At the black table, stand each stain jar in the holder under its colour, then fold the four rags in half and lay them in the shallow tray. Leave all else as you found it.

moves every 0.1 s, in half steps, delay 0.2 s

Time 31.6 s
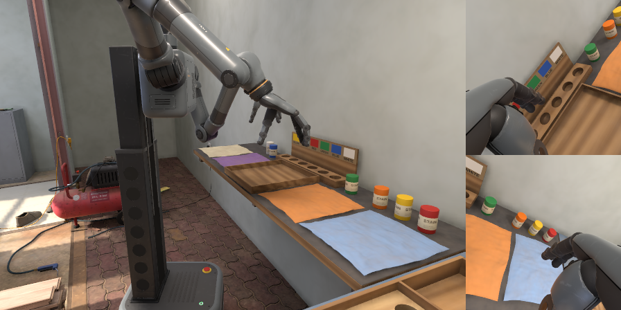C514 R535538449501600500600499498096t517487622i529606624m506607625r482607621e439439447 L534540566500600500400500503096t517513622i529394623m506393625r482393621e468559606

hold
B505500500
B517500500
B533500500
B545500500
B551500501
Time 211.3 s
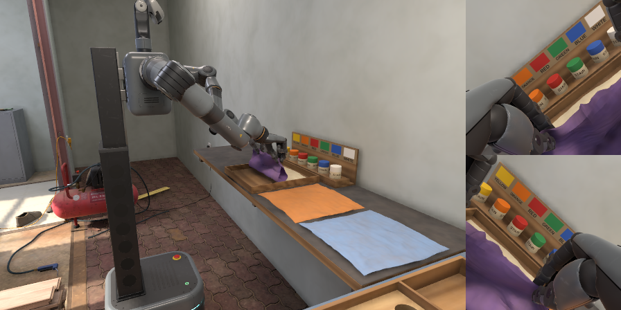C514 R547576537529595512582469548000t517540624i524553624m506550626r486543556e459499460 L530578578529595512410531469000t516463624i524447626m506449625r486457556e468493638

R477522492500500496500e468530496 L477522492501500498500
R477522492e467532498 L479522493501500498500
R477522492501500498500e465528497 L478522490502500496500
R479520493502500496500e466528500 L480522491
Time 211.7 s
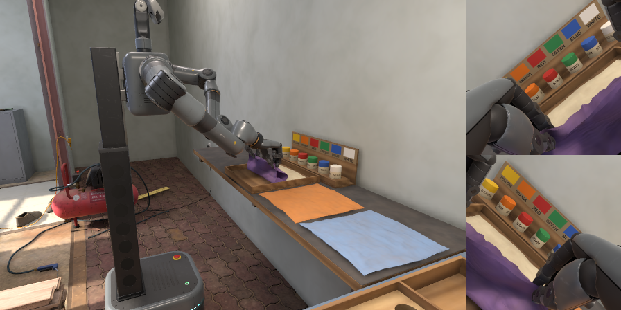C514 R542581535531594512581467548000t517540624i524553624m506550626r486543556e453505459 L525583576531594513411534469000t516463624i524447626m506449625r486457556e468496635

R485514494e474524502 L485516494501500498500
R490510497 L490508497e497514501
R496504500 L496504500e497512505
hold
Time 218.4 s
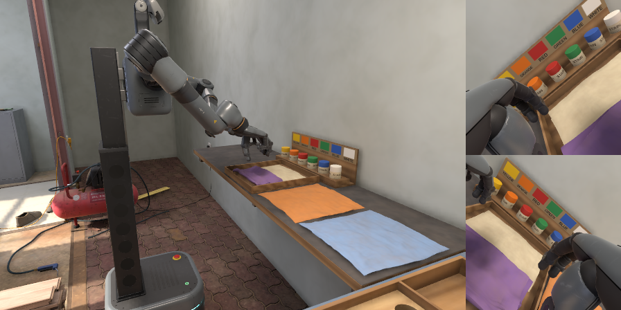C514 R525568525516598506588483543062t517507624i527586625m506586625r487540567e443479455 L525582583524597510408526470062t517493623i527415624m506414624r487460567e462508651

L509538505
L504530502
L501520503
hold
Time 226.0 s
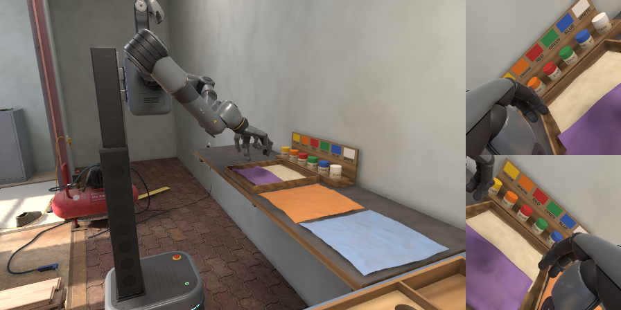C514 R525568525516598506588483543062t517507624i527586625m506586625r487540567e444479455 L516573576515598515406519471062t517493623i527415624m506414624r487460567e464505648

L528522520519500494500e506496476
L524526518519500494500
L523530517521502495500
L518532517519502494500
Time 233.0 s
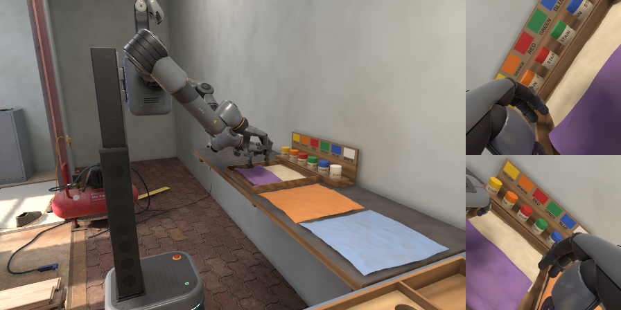C514 R525568525516598506588483543062t517507624i527586625m506586625r487540567e443479455 L530595587523589539408533481059t517490624i527415624m506414624r487460567e463513635

R503506504499500502500t500511500i499488500m500488500e506508501 L495488497t500489500i499513500m500512500
R503510506500500504500t500510500i499488500m500488500 L496472495500500500500t500489500i499512500m500512500
R503512506500500504500t500510500i500495500m500494500 L491464491496498503500t500490500i500505500m500510500e507476508
R505516507498500504500t500508500i500495500m500494500e523500504 L485466485487498507500t500498500i500504500m500505500
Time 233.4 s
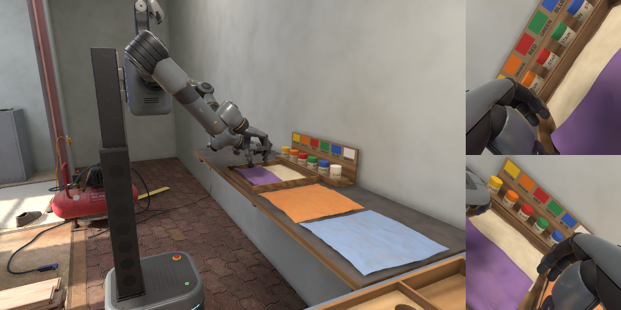C514 R525569526515599506589484543045t517514624i526576625m506577625r487540567e444480455 L529593586523589539407532481043t517484624i526424624m506423625r487460567e463513635

R505520507497500505500t500501499i500499500m500498499e525504505 L480472482479498509500t500498500i500503500m500503500
R504520505499500506500t501507498i499494499m500494498r500500498e522504505 L475478479476498510500i500501500
R503518504499500506500t500501500i500499500m500499500r500500499e518506505 L473482478477498508500t501492499i500503500m500504499r500500498
R503518504t500509499i500497500m500496500r500500499e518506505 L471486477480498507500t500499500i500500501m500501500r500500499
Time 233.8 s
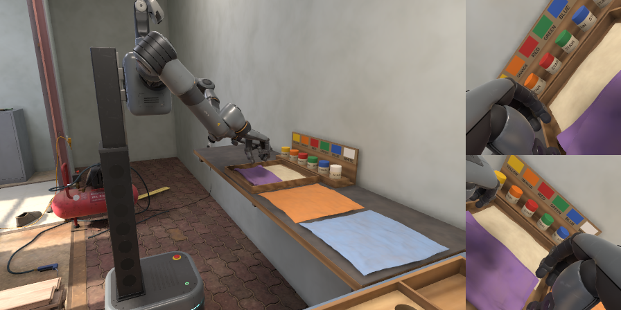C514 R526573527511599505589488544032t517522624i526571625m506570624r487540567e449480456 L526586583518594529406525476032t517478624i526430624m506430625r487460567e464508639

R502518501499500502500t499499501i500501501m500501501r500500501e516504504 L469488478482498508500t500492498i500504499m500504499r500500499
R502516501498500504500t500503500i500498500m500498500e516502504 L467492477485498507500t500501500i500499500m500498500r500500501
R501514503t500497500i500501500m500502500e512502502 L467496477485500507500i500499500
R501514503499500502500t500498500 L469496478485500506500i500498501
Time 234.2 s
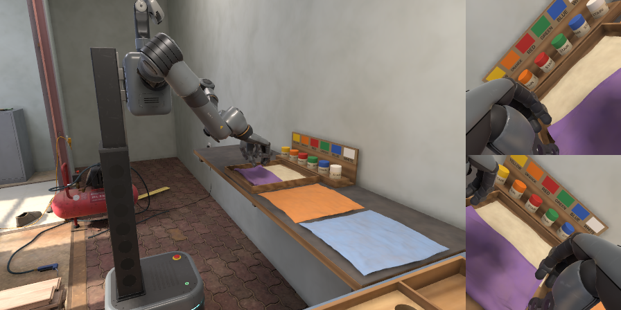C514 R526577528509600504589491544025t517527623i525569625m506567624r487540566e453481457 L519583577512598515405516472024t517473623i525432624m506433624r487460566e464508645

R500514500499500502500 L470498479485498506500
R500508500499500502500 L476498482491498504500
R500504500 L483500489495500502500
R500502500
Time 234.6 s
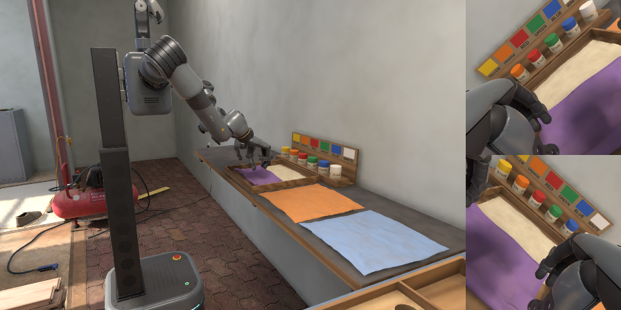C514 R527580528507600503590492544028t517525623i526569625m506569624r487540567e456482458 L512583572507600504405508470028t517475623i526430625m506431624r487460567e462510647

L497500501499500502500
hold
hold
R497506501 L498506499
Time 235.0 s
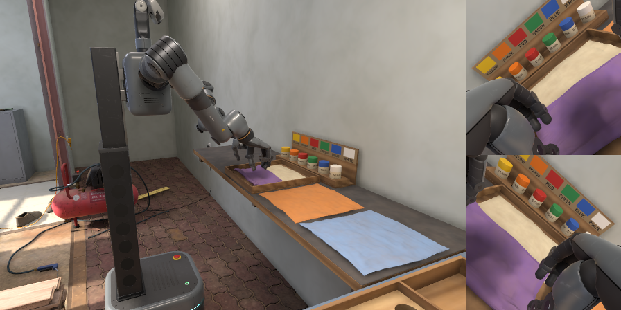C514 R527580528507600503590493544028t517524623i526569625m506569624r487540567e456483458 L510583571506600503405507470028t517475623i526431625m506431624r487460567e462511647

R495510502 L496512500
R492516502501502498500 L493516501501502498500
R489522503 L492520502
R489524503501502498500 L493524501501502498500e499504497
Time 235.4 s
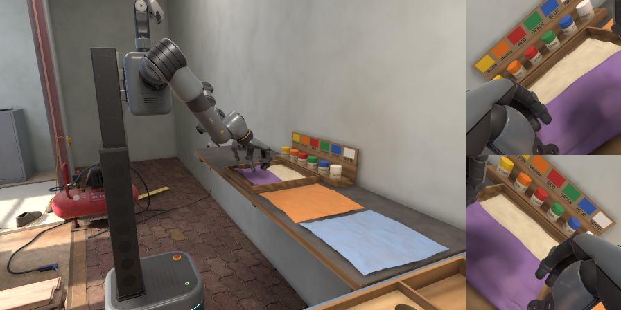C514 R526582528507600503590493544028t517524623i526569625m506569624r487540567e455484458 L510584571506600503405507470028t517475623i526431625m506431624r487460567e462512647

R491524504501502498500 L491524500501502498500
R492524502499502497500 L493524501500502496500
R494524503499502497500 L495524502
R495526502501502498500 L496524500501502498500
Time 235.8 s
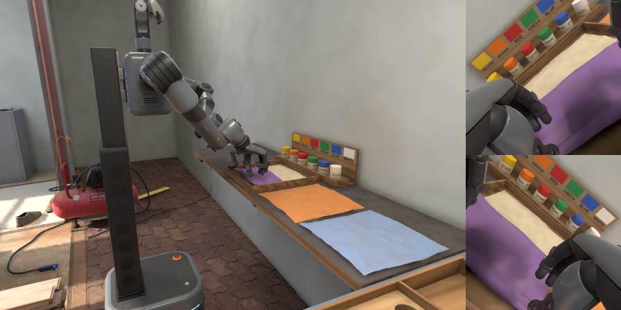C514 R524587529508600503590491542028t517524623i526569625m506569624r487540567e452492457 L508589571508600503405509471028t517475623i526431625m506431624r487460567e461513647

R496526500 L498524499
R497524501 L498526499
R497524501 L498524499
R499518502 L498518499
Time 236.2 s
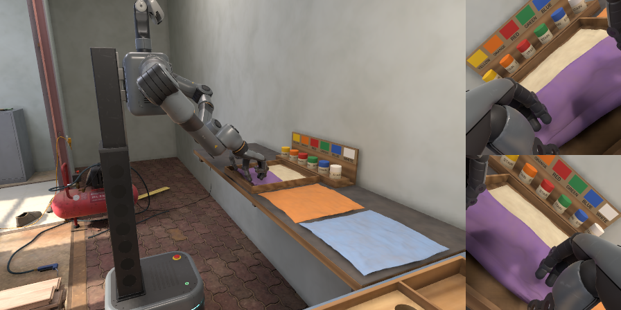C514 R523593529509600503591490541028t517524623i526569625m506569624r487540567e449500457 L507595571510599504404510472028t517475623i526431625m506431624r487460567e460516646

R500512500 L499510502
L499508502
R500502500 Lt500501501
Lt500502501
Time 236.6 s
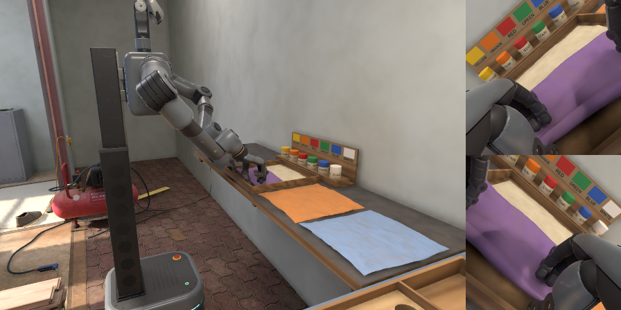C514 R523596529509599503591490541028t517524623i526569625m506569624r487540567e448505457 L507597571510599503404510473027t517474623i526431625m506431624r487460567e460518645

hold
Rt500502500i500497500m500498500 Lt500499500i500505499m500502500
Rt500504500i500495500m500496500 L501506503t500496500i499507499m500504500
Rm500496500 L501502503e503494499
Rt500504500i500495500m500496500 Lt500496500i500504500m500504500
Rt500504500i500495500m500496500 Lt500496500i500504500m500504500
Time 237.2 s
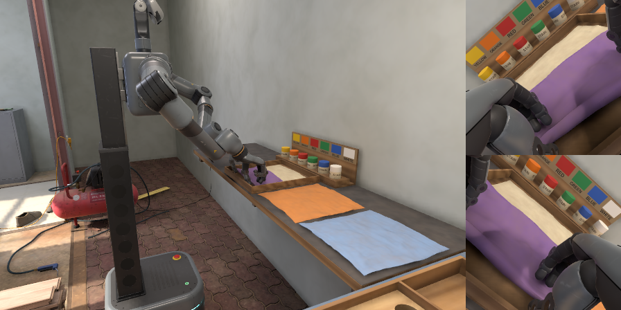C514 R522596529509600503591490541025t516525623i525567625m506567624r487540567e448505457 L507597571509600503404510473024t517473623i525434624m506432624r487460567e460518645

Ri500495500m500496500 Lt500496500m500504500
Rt500504500i500495500m500496500 Lt500496500i500504500m500504500
Rt500504500i500495500m500496500 Lt500495500i500504500m500504500
Rt500504500i500495500m500496500 Lt500495500i500504500m500504500
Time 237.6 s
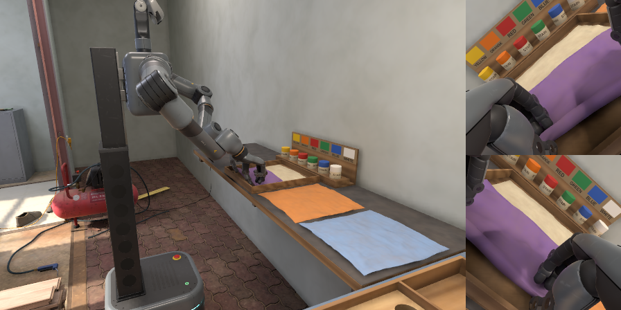C514 R522596529509600503591490541016t516529623i525561625m506563624r487540567e448504457 L507597571510599503404510473015t517469624i525440624m506437624r487460567e460517645

Rt500505500i499495500m500495500 Lt500495500i500504500m500504500
R500500500t500505500i499494500m500495500 Lt500495500i500504500m500504500
Rt500505500i499494500m500495500 Lt500495500i500504500m500504500
Rt500505500i499494499m500495500 Lt500495500i500505500m500504500
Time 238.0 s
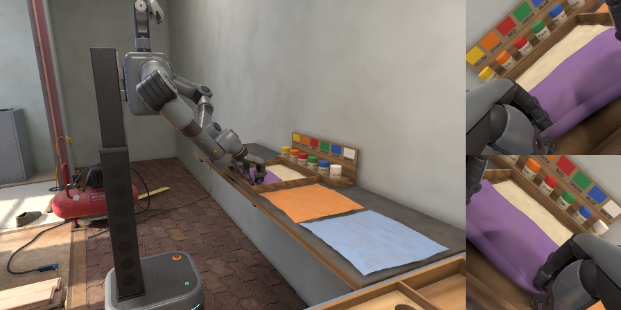C514 R522596529509600503591490541007t516533624i524555625m506558624r487540567e448505457 L507597571510599504404510472005t517465624i524444624m506442624r487460567e460517645

Rt500505500m500495500 Lt500494500i500505500m500504501
Rt500507500m500495500 Lt500493499i499506499m500505500
Rt501504499i500497499m500498499 Lm500506499
Rt501512496i499492497m500494497r500500499 Lt500494498i500504499m500503499
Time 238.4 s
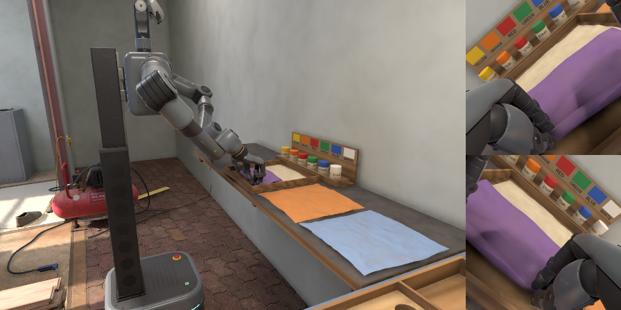C514 R522596529509600503591490541000t516536624i524552625m506553625r487540567e448504457 L507597571510599504404510472000t517462625i524447626m506446625r487460567e460517645

Rt502520493i499488496m500490495r500500497 Lt501486496i499507498m500505498r500500499
Rt503525491i499485494m500488494 Lt502479493i499511496m500508496r500500497
Rr500500497 Lt503474490i499514495m500510494
R504496502r500500497 L501498503r500500497
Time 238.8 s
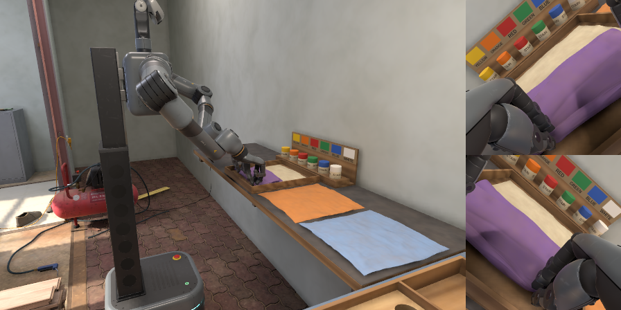C514 R522596529509600503591490541000t516537625i524552625m506552625r487540566e448504457 L507597571510599504404510472000t516462625i524448626m506448625r487460567e460517645

R506490501r500500497 L504492502r500500497
R508486502r500500497e512484500 L507486504t503475490r500500497
R507484504r500500497e512482500 L507484504r500500497
R507484504e509486500 L507484504r500500497
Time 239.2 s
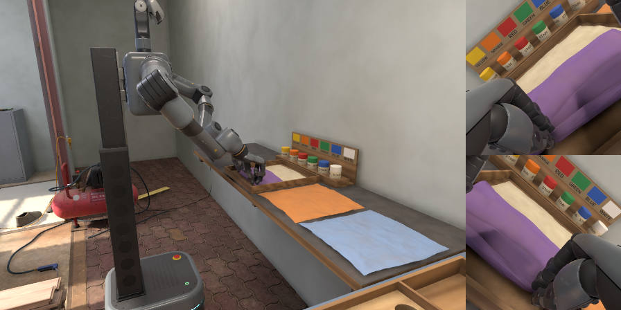C514 R523595529509600504591490541000t516537625i524551625m506550625r487540562e449504457 L508596571510599504404510472000t516461625i524448625m506449624r487460563e460517645

R508484502r500501498e511486501 L506484501
R504490502r500501498 L504490500r500499497
R502496501 L502496501
Rr500501499
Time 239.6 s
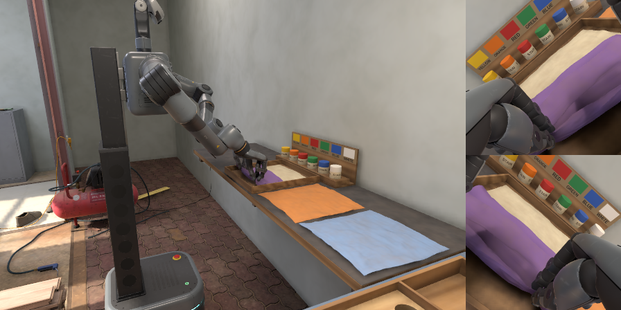C514 R525592530509600504591490541000t516537625i524551625m506550625r487540559e451500457 L509593572510599504404510472000t516461625i524448625m506449624r487460559e461515646

Lr500499499
Rr500501499
Rr500501499 Lr500498499
R502496501 L504496502
R505492503501502498500 L507492504501500498500
